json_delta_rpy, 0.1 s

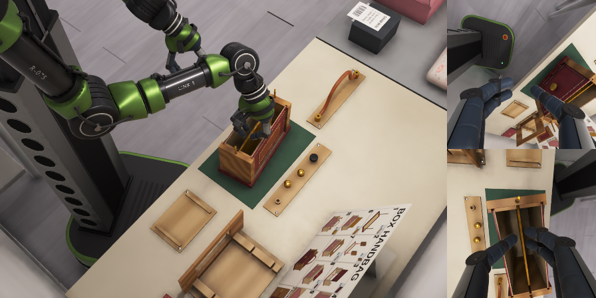R 446 13 939, -15 -7 -99, -93 36 11, 11, tips 0 -15 146, 12 13 146, -12 13 146. L 258 137 979, 12 -18 -98, 98 15 9, 28, tips 0 23 145, 12 -22 146, -12 -22 146. Base. Camera 587 -662 2039, -15 48 -86, 97 23 -4

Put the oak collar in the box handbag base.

{"right": {"position": {"x": -0.4, "y": -0.3, "z": 4.9}, "rotation": {"roll": 2.5, "pitch": -2.5, "yaw": -3.1}, "grip": 0.28, "thumb": {"thumb_x": 0.0, "thumb_y": -4.1, "thumb_z": 0.0}, "index": {"index_x": 0.0, "index_y": 5.0, "index_z": 0.0}, "middle": {"middle_x": 0.0, "middle_y": 5.0, "middle_z": 0.0}}, "left": {"position": {"x": 5.5, "y": 3.9, "z": -3.0}, "rotation": {"roll": -0.5, "pitch": -0.5, "yaw": 2.0}}}
